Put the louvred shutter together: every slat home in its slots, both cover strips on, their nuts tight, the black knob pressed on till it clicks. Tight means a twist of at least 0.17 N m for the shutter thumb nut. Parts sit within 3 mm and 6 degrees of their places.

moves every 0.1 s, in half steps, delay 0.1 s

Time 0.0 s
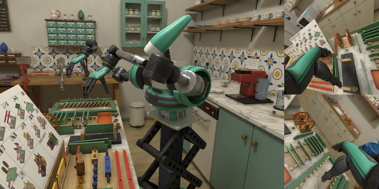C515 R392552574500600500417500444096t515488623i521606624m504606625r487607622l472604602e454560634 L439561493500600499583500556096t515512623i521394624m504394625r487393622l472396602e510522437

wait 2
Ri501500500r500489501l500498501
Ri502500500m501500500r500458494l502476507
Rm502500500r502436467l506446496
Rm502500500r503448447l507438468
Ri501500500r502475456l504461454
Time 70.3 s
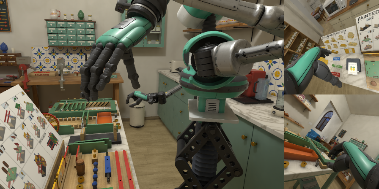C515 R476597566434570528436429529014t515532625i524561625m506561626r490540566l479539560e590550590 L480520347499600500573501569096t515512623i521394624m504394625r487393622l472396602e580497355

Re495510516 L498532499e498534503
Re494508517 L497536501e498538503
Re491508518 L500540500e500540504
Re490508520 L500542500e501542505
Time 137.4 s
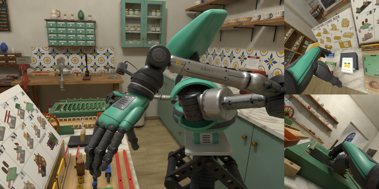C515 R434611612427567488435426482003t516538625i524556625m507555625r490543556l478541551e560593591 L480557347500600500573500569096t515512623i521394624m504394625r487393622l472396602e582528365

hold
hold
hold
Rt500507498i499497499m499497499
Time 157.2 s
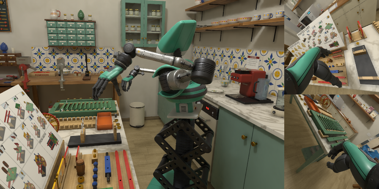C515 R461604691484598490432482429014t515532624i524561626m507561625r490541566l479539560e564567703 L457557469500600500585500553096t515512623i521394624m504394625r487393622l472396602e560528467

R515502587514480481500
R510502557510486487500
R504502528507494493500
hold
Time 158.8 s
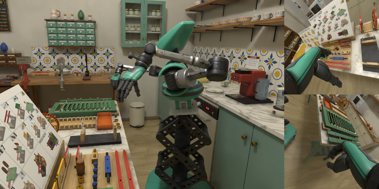C515 R439605705500600500462500407014t515532624i524561626m507561625r490541566l479539560e521564712 L480557465500600500572500570096t515512623i521394624m504394625r487393622l472396602e584528487

B520457585
B519457585
B519458583
B518460580
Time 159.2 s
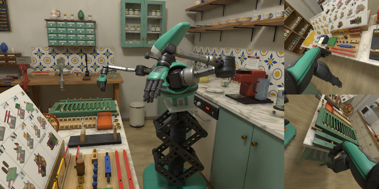C515 R408605689500600500487500401014t515532624i524561626m507561625r490541566l479539560e489564717 L510557468500600500551500586096t515512623i521394624m504394625r487393622l472396602e604528512

B517463573
B514466566
B512471557
B510476547
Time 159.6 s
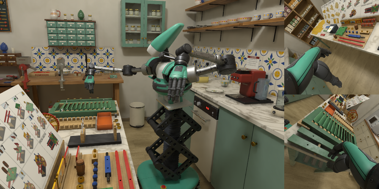C515 R387605670500600500508500400014t515532624i524561626m507561625r490541566l479539560e461564714 L533557475500600500532500595096t515512623i521394624m504394625r487393622l472396602e615528538

B508482536
B505488524
hold
hold
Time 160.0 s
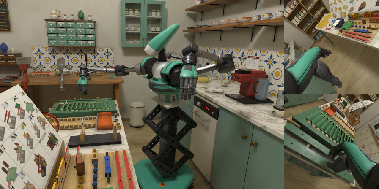C515 R378605659500600500519500402014t515532624i524561626m507561625r490541566l479539560e447564711 L544557481500600500522500598096t515512623i521394624m504394625r487393622l472396602e619528552

hold
R503508502t500495500i500505500m499505500 B500500500
R502520508t500490500i500510500m499511500
R503526511t500488500i500511500m500512500
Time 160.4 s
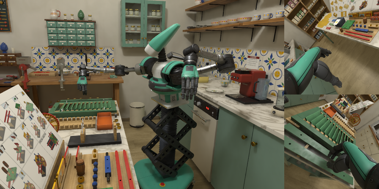C515 R378605658500600500519500402016t515531624i524562626m507562625r490541566l479539560e446564711 L545557481500600500521500598096t515512623i521394624m504394625r487393622l472396602e619528553

R502520508500502500500i500508500
R502510504
Rm500501500
hold
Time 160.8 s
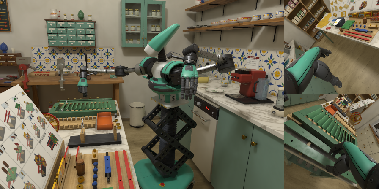C515 R378609660500600500518500402038t515520624i524573626m507574625r490541566l479539560e447565712 L544557481500600500522500598096t515512623i521394624m504394625r487393622l472396602e619528553

hold
hold
R500514500
R501528498
R501534498
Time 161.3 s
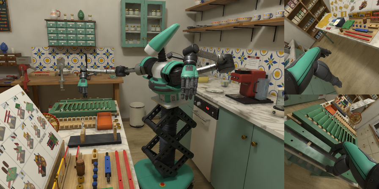C515 R379611660500600500518500402039t515520624i524574626m506574625r490541566l479539560e448566712 L544557481500600500522500598096t515512623i521394624m504394625r487393622l472396602e619528553

R498528499
R498524499
R501518498t500503500i500496500m500497500
R501512498t500505500i500494500m500495500
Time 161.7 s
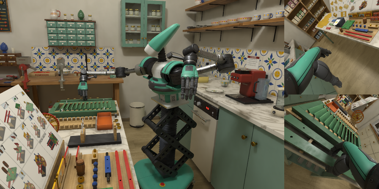C515 R378617660500600500518500402039t515520624i524574626m506574625r490541566l479539560e448568711 L544557481500600500522500598096t515512623i521394624m504394625r487393622l472396602e619528553

Rt500505500i500494500m500495500
Rt500504500i500494500m500495500
Rt500501500i500498500m500499500
Rt501511498i499493498m500495498r500500499l500500499
Rt502522494i498489496m499491496r500500497l500500497
Rt503529490i498485495m499487494
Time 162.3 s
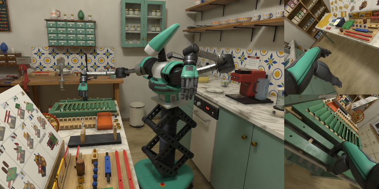C515 R379618660500600500518500402032t515522625i524568626m507569626r490541566l479539560e448569711 L544557481500600500522500598096t515512623i521394624m504394625r487393622l472396602e619528553

R502496501r500500497
R502478501t503528491i498485496m500487496r500500497l501501498
R500452500l501501498
R501424498r500500497l501501498
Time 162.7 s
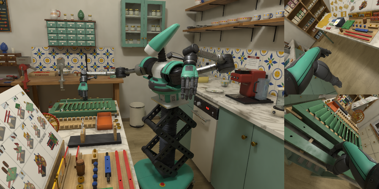C515 R379617660500600500518500402028t515525624i524568625m506568625r490541562l479540556e448568712 L544557481500600500522500598096t515512623i521394624m504394625r487393622l472396602e619528553

R502412489m499487495r500500497l500500498
R510432457e492476490
R517462419500498500500r500501497l500500498e489490477
R521488396e485498467
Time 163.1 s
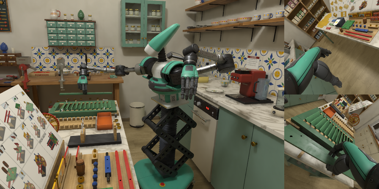C515 R379602657500600500518500402028t515524624i523568626m506568625r490540559l479540554e447564711 L544557481500600500522500598096t515512623i521394624m504394625r487393622l472396602e619528553

R521496389
R521500389r500501499l500501499
R523498390
R522498391
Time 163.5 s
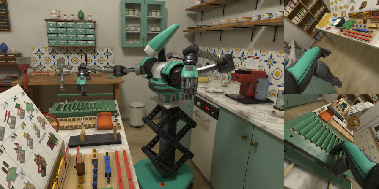C515 R383600635500600500519500402028t515524624i523568626m506568625r490541557l479541552e443564703 L544557481500600500522500598096t515512623i521394624m504394625r487393622l472396602e619528553

R523498390r499501499l500501499
R523498390e487494436
R523500390
R519498392
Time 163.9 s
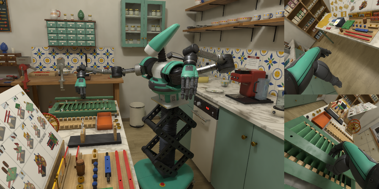C515 R388600613500600500519500402028t515524624i523568626m506568625r490543556l478542551e441564691 L544557481500600500522500598096t515512623i521394624m504394625r487393622l472396602e619528553

R521500393
R519498399
R517498410
R514502431
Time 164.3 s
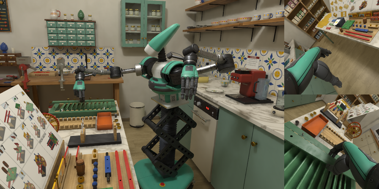C515 R391600594500600500519500402028t515524624i523568626m506568625r490543556l478542551e440563675 L544557481500600500522500598096t515512623i521394624m504394625r487393622l472396602e619528553

R511510451
R504518474
R502520489
R500514500
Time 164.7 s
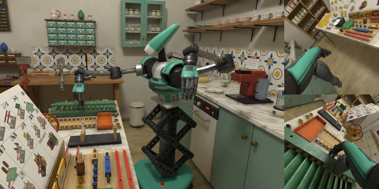C515 R394602580500600500519500402028t515524624i523568626m506568625r490543556l478542551e441563665 L544557481500600500522500598096t515512623i521394624m504394625r487393622l472396602e619528553

hold
hold
R500498500
hold
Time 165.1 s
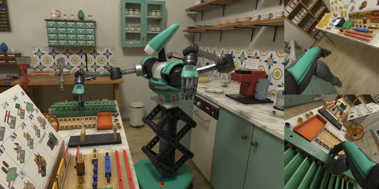C515 R394604580500600500519500402028t515524624i523568626m506568625r490543556l478542551e441564665 L544557481500600500522500598096t515512623i521394624m504394625r487393622l472396602e619528553

R501500498
R499502497
R499506497t502528490
R498508499
R500510500
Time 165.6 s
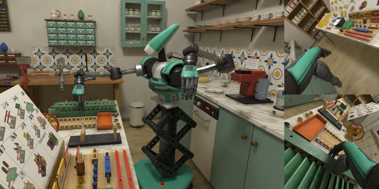C515 R394605580500600500519500402028t515525624i523568626m506568625r490543556l478542551e441564664 L544557481500600500522500598096t515512623i521394624m504394625r487393622l472396602e619528553

R500510500
R502510501
R500510500
R500510500
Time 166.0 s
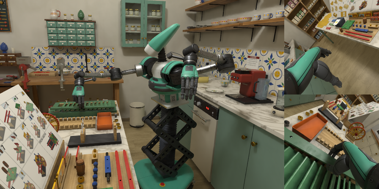C515 R394608580500600500519500402028t514525624i523568626m506568625r490543556l478542551e442565664 L544557481500600500522500598096t515512623i521394624m504394625r487393622l472396602e619528553

R500510500501500498500e500496500
R502510501e500496500
R499512502
R500498500
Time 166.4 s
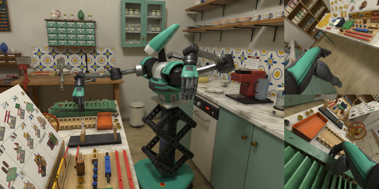C515 R394609580500600500519500402028t514525624i523568626m506568625r490543556l478542551e442564664 L544557481500600500522500598096t515512623i521394624m504394625r487393622l472396602e619528553

hold
hold
hold
hold
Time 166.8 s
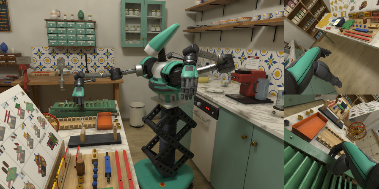C515 R394609580500600500519500402028t514525624i523568626m506568625r490543556l478542551e442564664 L544557481500600500522500598096t515512623i521394624m504394625r487393622l472396602e619528553

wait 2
R500498500
R502496501499500502500
R501496503499502502500
R501498503500504500500
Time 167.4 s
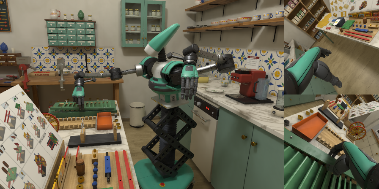C515 R394608580500600500519500402028t514525624i523568626m506568625r490543556l478542551e442564664 L544557481500600500522500598096t515512623i521394624m504394625r487393622l472396602e619528553

R500504504499502497500
R500506500500500496500
R500508500501500494500 L500500500
R500508500
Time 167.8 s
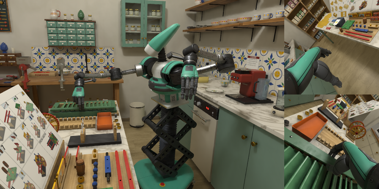C515 R394609580501600500518500402028t514525624i523568626m506568625r490543556l478542551e442565665 L544557481500600500522500598096t515512623i521394624m504394625r487393622l472396602e619528553

R500508500500500496500
R500508500500500496500
R498508499500500496500
R499508502502500497500
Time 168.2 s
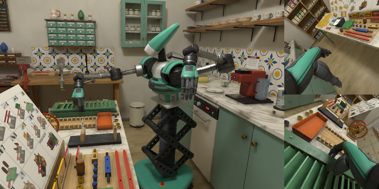C515 R394611580505600501518500402028t514525624i523568626m506568625r490543556l478542551e442565662 L544557481500600500522500598096t515512623i521394624m504394625r487393622l472396602e619528553

R500504500
hold
R500500500
hold
Rt503525492i499486496m500489496
Rt501512498i500494499m500495499
R499498502t500499500i500501500m499500500
Rm500501500
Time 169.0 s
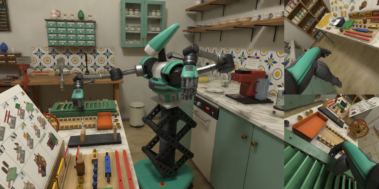C515 R394612580506600501518500402029t514524624i524568626m506568625r490543556l478542551e443565661 L544557481500600500522500598096t515512623i521394624m504394625r487393622l472396602e619528553

R500496500t500499500i499502500m500502500
R500484500t500499500i500502500m500502500
R500466500t500497500i500504500m500504500
R500448500i500504500r500500503l501498503
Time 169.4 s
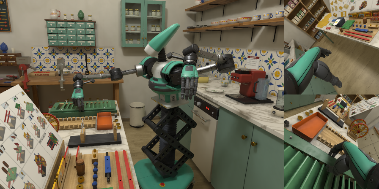C515 R394611580506600501518500402033t514522624i523570626m506570625r490543556l478542551e443564661 L544557481500600500522500598096t515512623i521394624m504394625r487393622l472396602e619528553

R502440501t501498500r500499504l501497504
R502438501r500498507l500499504
R502442501r500499504l500499502
R500458500r500500504l500500502
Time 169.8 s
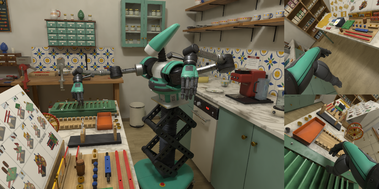C515 R393601580506600501517500402039t514520624i523574626m506574625r490542559l479540554e442560661 L544557481500600500522500598096t515512623i521394624m504394625r487393622l472396602e619528553

Rr500500502
R500496500r500500502l501500502
Rr500500502
Rr500500502l500500502
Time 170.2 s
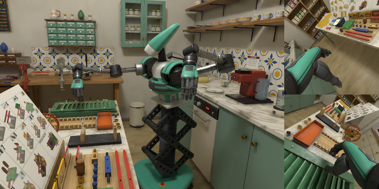C515 R394595580506600501518500402039t515519624i523574626m506574625r490541564l479540557e442557660 L544557481500600500522500598096t515512623i521394624m504394625r487393622l472396602e619528553

hold
Rt500495501i499506501m500494497l500500501
Rt500485502i497517501m499481484
Rt500475500i495525499m499472466
Rt500474498i494524497m500477459r500499500l501500501
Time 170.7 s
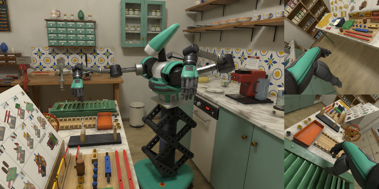C515 R394595580506600501518500402048t515510626i522585627m505560616r490541566l478540559e442557660 L544557481500600500522500598096t515512623i521394624m504394625r487393622l472396602e619528553

Ri494516497m501489467
Rt500491498m501498486
Rm501499494
Rm500500497
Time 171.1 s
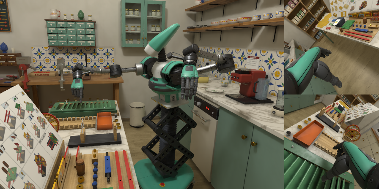C515 R394595580506600501518500402071t515488623i515605624m506543578r490540566l479540559e442557660 L544557481500600500522500598096t515512623i521394624m504394625r487393622l472396602e619528553

R499500509t500503501i500497501
R496504530t500509501i500491501
R488508558t500511501i500488501m500500499
R483514586499500502500t500511500i500490500e487518583
